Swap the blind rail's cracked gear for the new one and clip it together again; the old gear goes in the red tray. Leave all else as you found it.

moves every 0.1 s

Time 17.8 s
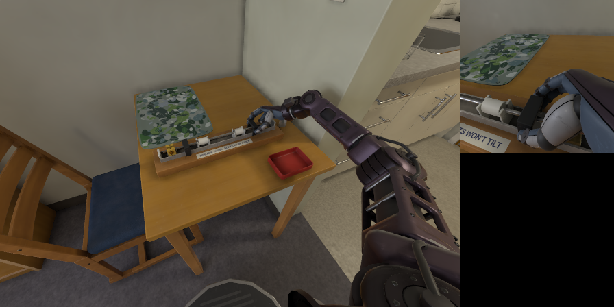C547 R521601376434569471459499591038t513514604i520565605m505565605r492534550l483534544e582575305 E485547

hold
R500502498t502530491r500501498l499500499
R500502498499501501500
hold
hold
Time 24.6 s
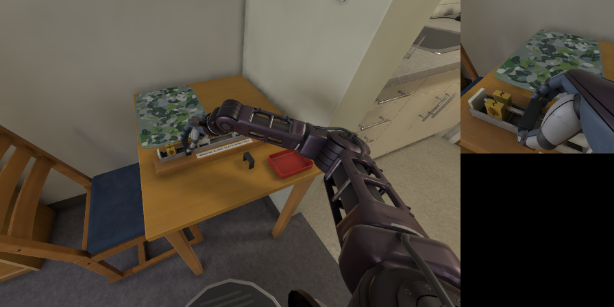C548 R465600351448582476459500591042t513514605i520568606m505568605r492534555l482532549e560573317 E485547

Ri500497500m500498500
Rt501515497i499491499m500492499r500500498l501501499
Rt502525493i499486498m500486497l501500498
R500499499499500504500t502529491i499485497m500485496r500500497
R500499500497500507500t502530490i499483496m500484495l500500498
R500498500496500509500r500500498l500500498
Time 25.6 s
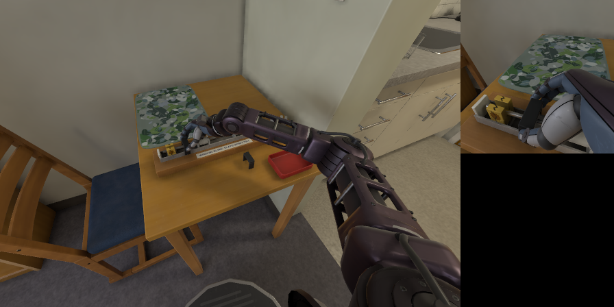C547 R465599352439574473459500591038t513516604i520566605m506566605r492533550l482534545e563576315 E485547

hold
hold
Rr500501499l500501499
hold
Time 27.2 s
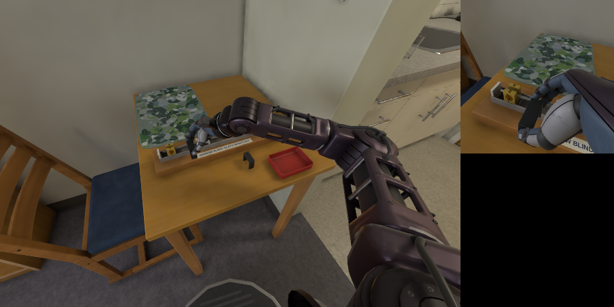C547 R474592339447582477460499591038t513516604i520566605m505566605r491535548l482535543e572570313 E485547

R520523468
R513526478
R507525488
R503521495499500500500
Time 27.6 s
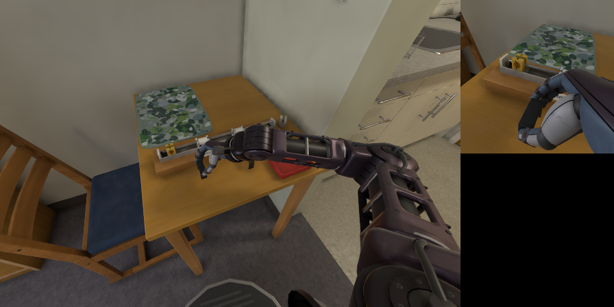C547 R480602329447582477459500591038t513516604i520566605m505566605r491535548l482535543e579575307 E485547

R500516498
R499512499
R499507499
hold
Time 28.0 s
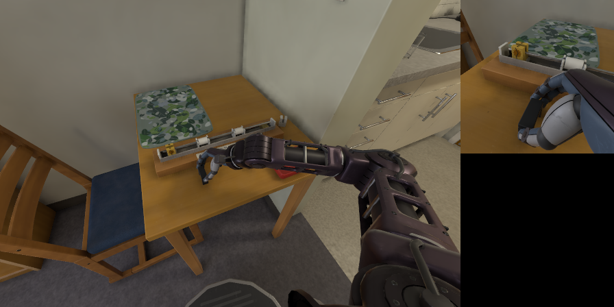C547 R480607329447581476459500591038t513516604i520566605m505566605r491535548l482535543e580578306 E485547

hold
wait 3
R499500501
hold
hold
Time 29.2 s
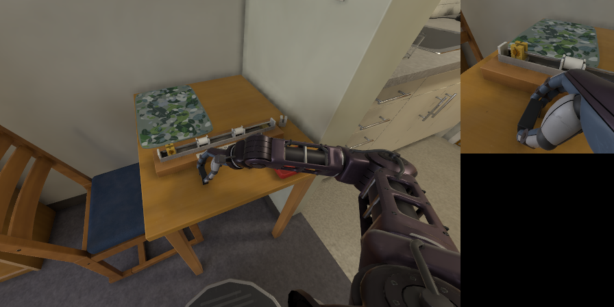C547 R480607329447582476459500591041t514513605i520567605m506567605r491535548l482535543e580578306 E485547

R499497499t500491500i500508500m500508500r500500501l500500501
R499492499t499492500i500507500r500500503l500499503
R499484499t499495500i500501500m500501500r500499503
R500478501t499500500r500499506l501498504e502486504
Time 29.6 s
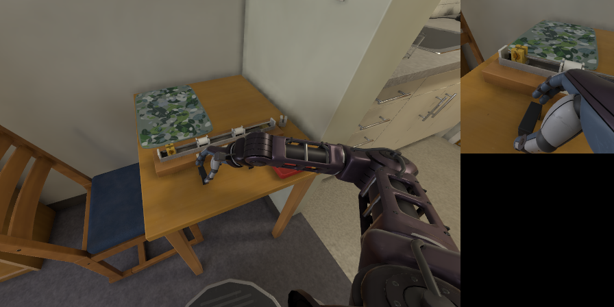C547 R480604329447582476460500591056t513506605i520574606m506574605r491535550l482534545e580576306 E485547

R506474509501501501500t500501500r500499504l500499503e505482502
R513475519502502502500r500500504l500500502
R520479530502502503500r500500502l500500501
R524485536502503504500l500500501
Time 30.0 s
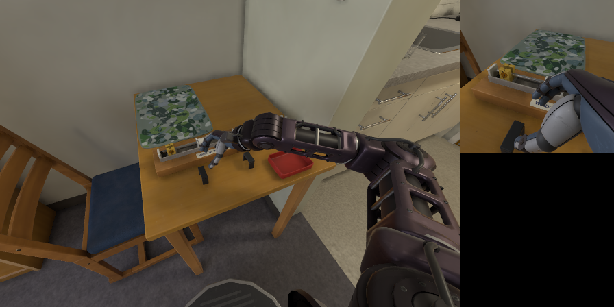C547 R484595334445581479461498592053t513506605i520572606m506572605r491534555l482533548e583570306 E485547

R526490540503503504500
R527493540503503504500
R527495540503503504500l501500501
R527496540503504504500
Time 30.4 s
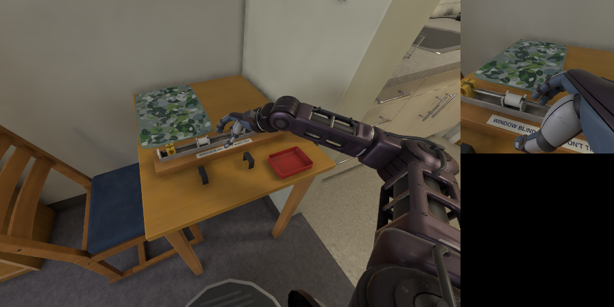C547 R496591353439578484465492593053t513507605i520572606m506572605r492534555l482533549e588568303 E485547

R527498539503504504500
R525501537503503504500
R519504528502503504500
R511505518502503503500
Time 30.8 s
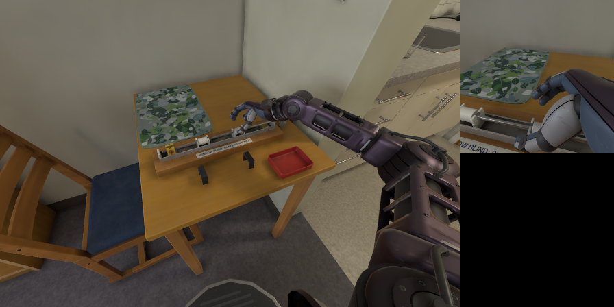C547 R505591367435575489470488594053t513507605i520572606m506572605r492534555l482533550e588569302 E485547

R505503507
hold
hold
hold
hold
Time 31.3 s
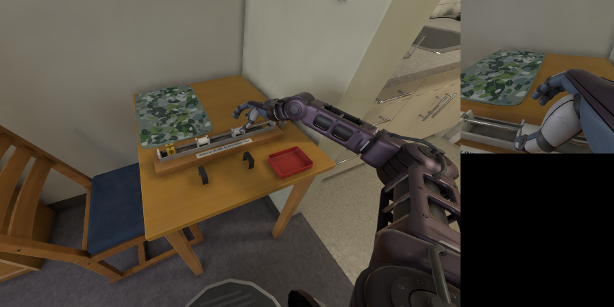C547 R507592370433574491472486595053t513507605i520572606m506572605r492534555l482533550e588569302 E485547

R499507499t500504500i500496500m500495500
R499514499
R499518499t500504500i500495500m500495500
R499516499t500504500i500495500m500495500
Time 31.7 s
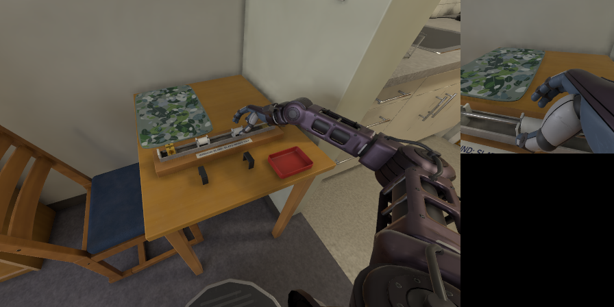C547 R507597370433574491472486595045t513510605i520568606m506567605r492534555l482533550e588571302 E485547

R499512499t500504500i500495500m500495500
R499508498t500504500i500495500m500495500
Rt500504500i500494500m500495500
Rt500504500i500494500m500495500
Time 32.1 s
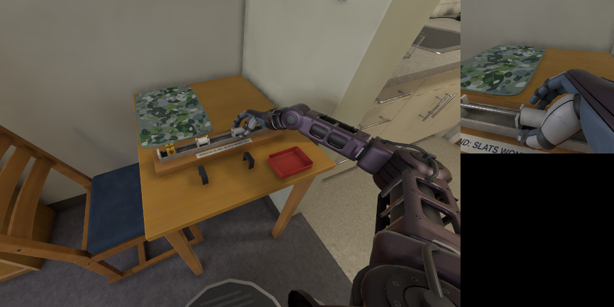C547 R507600370433574491472486595034t513514605i520561606m505561605r492534555l482533550e588573302 E485547

Rt500505500i500494500m500495500
Rt500505500i500494500m500495500
Rt500505500i500494500m500495500
Rt500505500i500494500m500494500
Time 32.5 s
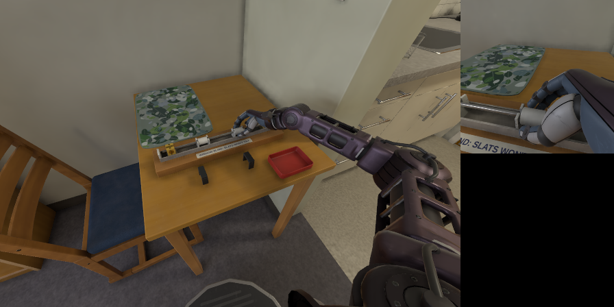C547 R507600370433574491472486595023t513520605i520554606m506556606r492534555l482533550e588573302 E485547

Rt500506500i500497500m500499500
R499501499t500506499i500499499
Rt500504499i499495499m499496499
Rt500510497i498491498m499492497r500500498l500500499
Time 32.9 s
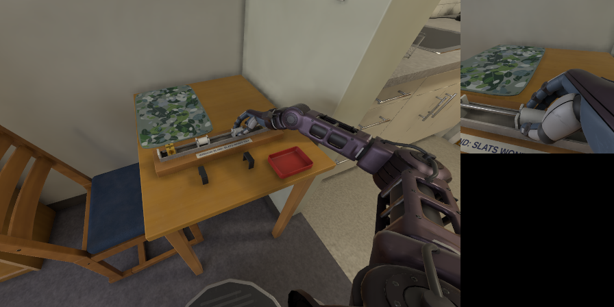C547 R507600370433574491472486595019t513523605i521553606m506555606r492534555l482533550e588573302 E485547

Rt501517494i498488496m499488495l500500498
R500501499500500500500t502519493i498488495m499488495r500500497
Rl501500498
Ri498489496r500500498l501500498
Rm500490496r500500498
R500499499r500500498l500500498
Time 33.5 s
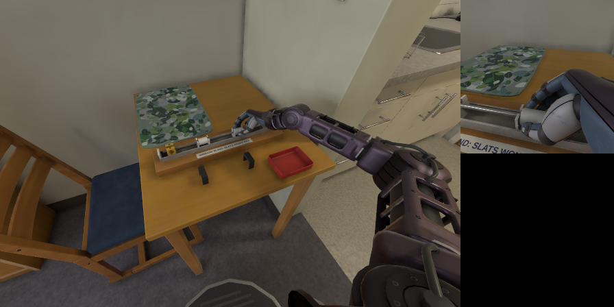C547 R507600370433574491472485595016t513524604i520551605m505553605r492534552l483533547e588573301 E485547

R500497499499498502500
R500491499499497503500r500500498l500500498e500496501
R500484499499497503500
R500479499499498502500
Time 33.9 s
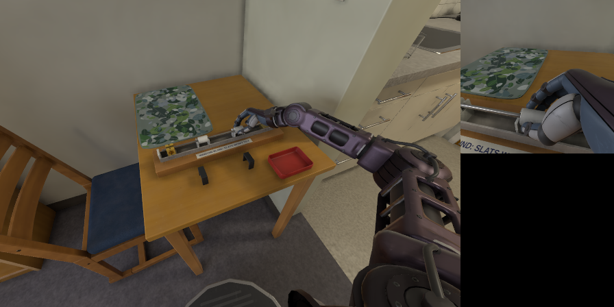C548 R507597370431572488469486594016t513524604i520551605m505553605r492533550l482534545e587572302 E485547

R499477499t501513496i498492498m500493497r500501498l500501499
R499481499t501516496m500492497
R499489499t501518494i498491497l500501499
Rt502520493i498490496m499491496r500501499l500501499
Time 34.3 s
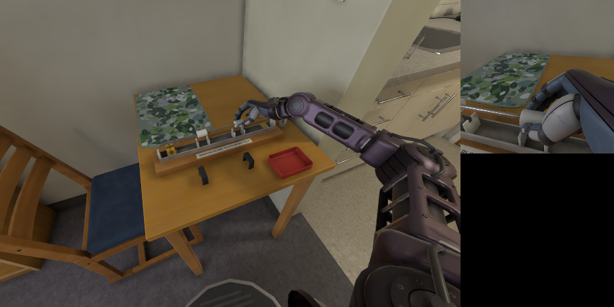C547 R507591370431571487469486594016t513523604i520550606m506553605r492534548l482535544e588570302 E485547

hold
hold
Rr499501499
hold
hold
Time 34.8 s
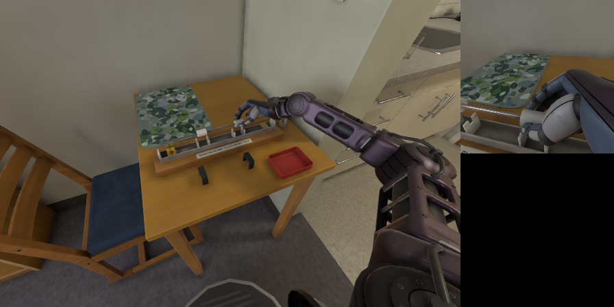C548 R507591370431571487468486594016t513523604i519550605m505552605r491536547l482535543e588570302 E485547

R499499498
hold
hold
hold
R497497504
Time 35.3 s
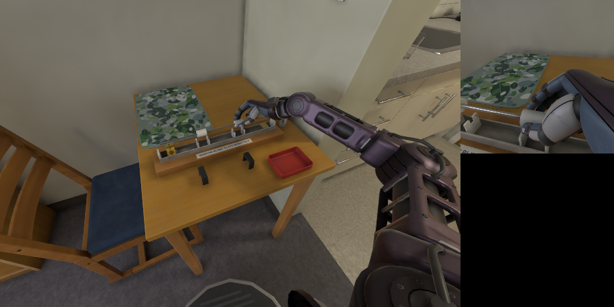C548 R507591370431571487468486594016t513523604i519550605m505552605r491536547l482535543e588570302 E485547

R495495511499499501500
R490496521
R486499528499500500500
R484503532499500500500
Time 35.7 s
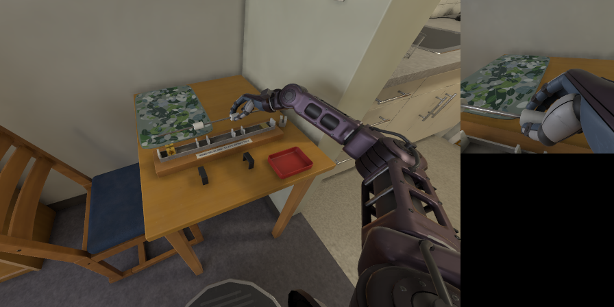C548 R503590379431570485468488594016t513523604i519550605m505552605r491536547l482535543e580571308 E485547

R485505533499500500500
R486510532499500500500
R486514530499500500500
R487520527499500500500
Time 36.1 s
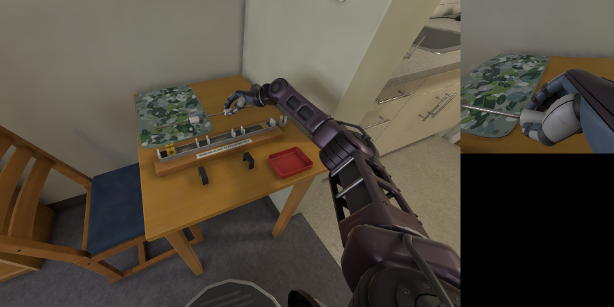C548 R497595392430570483467490594016t513523604i519550605m505552605r491536547l482535543e564572316 E485547

R489524523499501500500
R493527515499501500500
R496527508499500500500
R499524502
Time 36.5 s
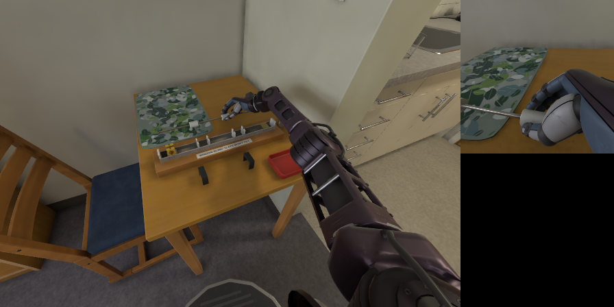C548 R495606398430569482467491594016t513523604i519550605m505552605r491536547l482535543e548573319 E485547

R499518500t501520494i499491497
R500513499
R500508499
R499504499
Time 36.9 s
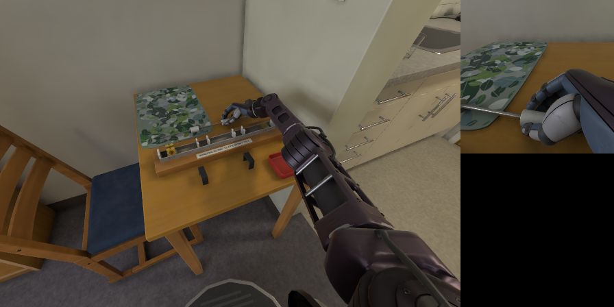C548 R495611398430569482467491594016t512523605i520550605m505552605r491536547l482535543e543575319 E485547

hold
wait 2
Rt501510497i499496498m500496498
Rt499500500i500499500m500499500
Rt500498500i500502500m500502500
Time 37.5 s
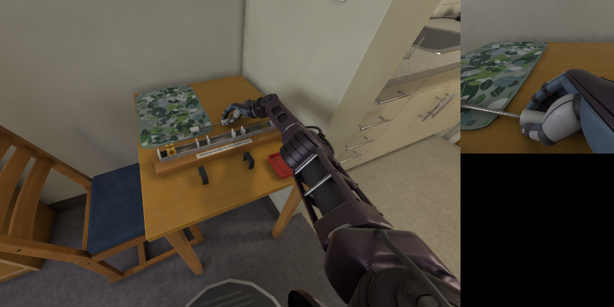C548 R495611398430569482467491594016t512523605i520550605m505553605r491536547l482535543e542574320 E485547

Rt500496500i500504500m500504500
R500497498t500491500i500513500m500511500r500500501l500500501
R500494498t501484499i500519500m500516500r500499505l501497503
R500487498t501490500i500515500r500499504l500499503
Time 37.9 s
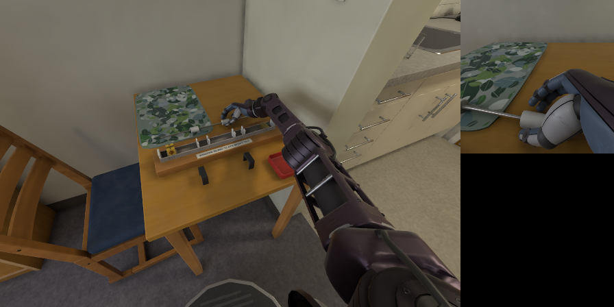C548 R495611398430569482467491594031t512516605i520559605m505560606r491535547l482535543e544575319 E485547

R498479498l500498505
R492471491i500502500m500502500r500498503e527494498
R485468482499499499500t500501500l501499503e532493496
R477472469r500499503
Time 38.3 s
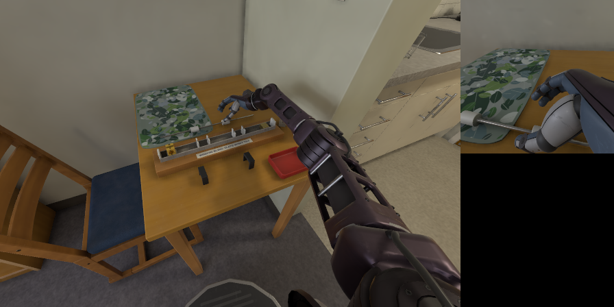C548 R492600395431570481466492594050t513508605i520570605m505570605r491533553l482533549e553572319 E485547

R470476462499499499500l501500501
R465483456499498498500
R464486456498498498500r500501501l500500501
R463489455498498499500
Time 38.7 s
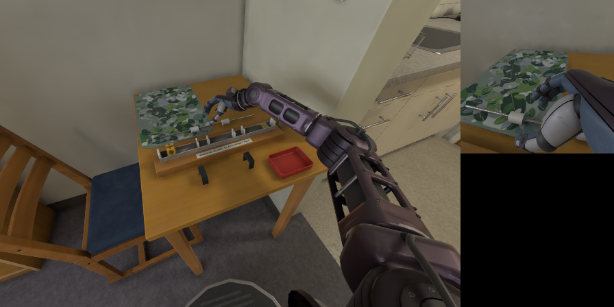C548 R479593379433571479465494593049t513509605i520570605m505570606r491533554l482532550e562570317 E485547

R463490455498498499500r500501501
R464493455498498499500e497491503
R464494456498498499500
R465497456498498499500
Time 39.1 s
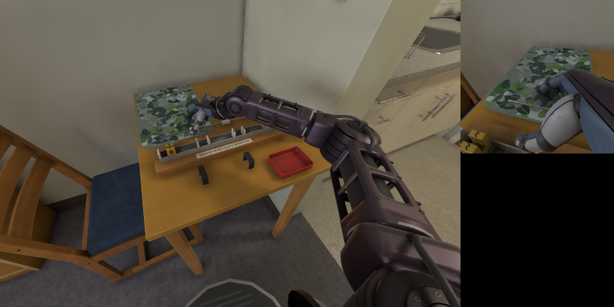C548 R465590361435572476462497593049t513509605i520570605m505570606r491534555l482532550e562566318 E485547

R466499458499498498500
R474502468499498498500
R483503479
R492503489499499500500
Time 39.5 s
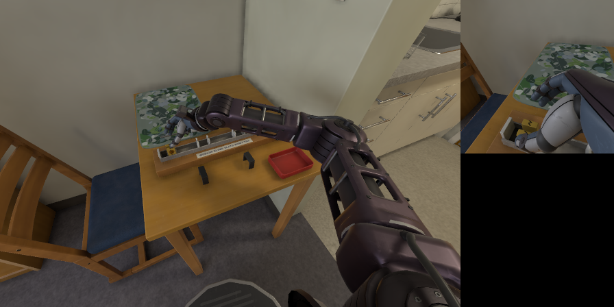C547 R455590348437573474460499592049t513509605i520570605m505570606r491534555l482532550e556567319 E485547

hold
hold
hold
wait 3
R500499500
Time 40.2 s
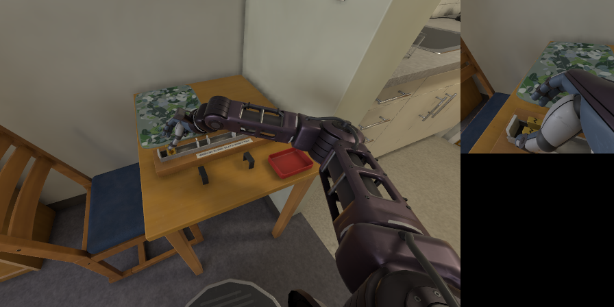C547 R454591347437573473460499592049t513509605i520570605m505570606r491534555l482532550e556568319 E485547

hold
hold
hold
R499507498500500499500t500505500i500495500m500495500
R499514498500501499500
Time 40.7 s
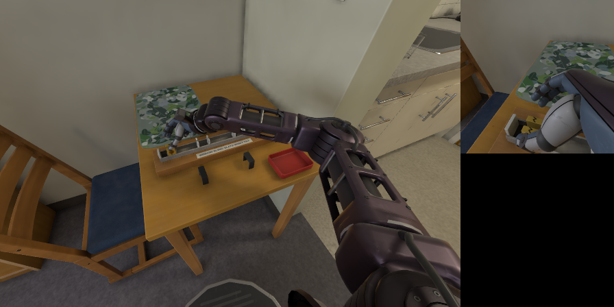C547 R454592347438573473460500592045t513511605i520568605m505568606r491534555l482532550e556568319 E485547

R498518499t500505500i500495500m500495500
R499516499t500504500i500495500m500495500
R499512499t500504500i500495500m500494500
R500508499t500504500i500494500m500494500
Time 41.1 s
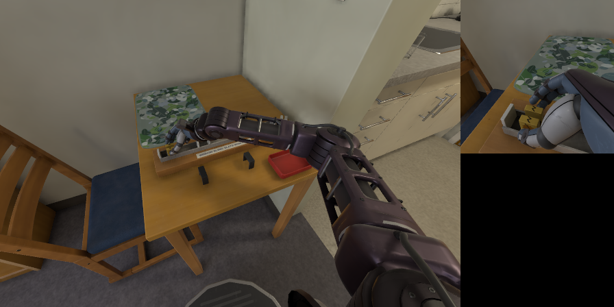C548 R454598347437573473461500592033t513516605i520561605m505561606r491534555l482532550e556572318 E485547

Rt500504500i500494500m500494500
Rt500504500i500494500m500494500
Rt500505500i500499500m500499500
Rt500505500
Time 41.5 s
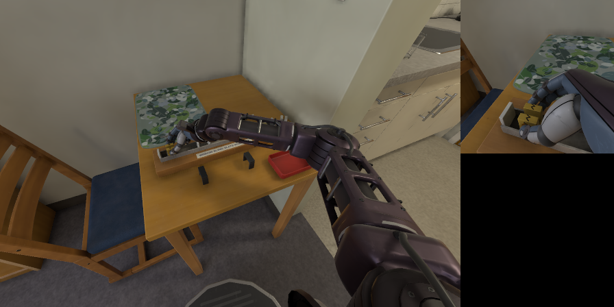C548 R454599347437573473461500592025t513520605i520558606m505558606r491534555l482532550e556572318 E485547

Rt500505500
Rt500504499i499495499m500495498
Rt501511497i499490498m500490497r500500498l500501498
R499499499t501518494i498487497m500487496l501500498
R499496498t502520493i498487496m499488495r500500498l501500498
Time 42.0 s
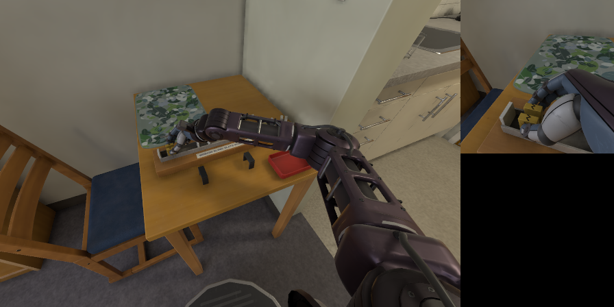C548 R454599347437573473461500592022t513522605i520557606m506557606r492534554l482533549e556572318 E485547

R499493498r500500498l501500498
R500488498r500500498
R500484499i499489497m500490496r500500498l500500498
R500487499i499490497r500500498l500500498
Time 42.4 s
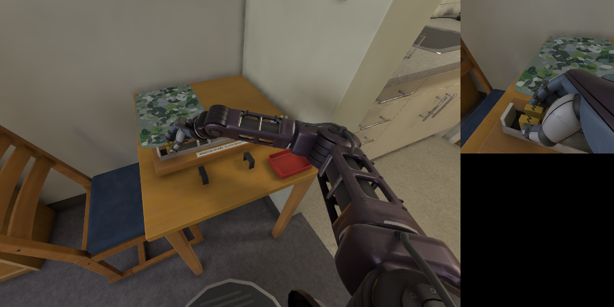C548 R454596346438573473461500592022t511522604i519556605m504556605r492534552l482533547e556571318 E485547

R500492499
Rr500500498l500501498
hold
Rr500501498l500501498
